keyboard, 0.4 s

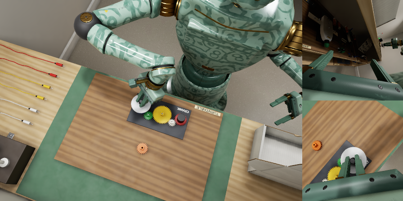R -31 856 327, -37 90 -23, -54 -1 84, 14. L 590 1030 336, -87 24 -42, -45 -74 50, 110. Base. Camera 1739, 1 93 36, 100 -1 0

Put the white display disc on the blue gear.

R> d1 f5 w1 e1 l1 x14
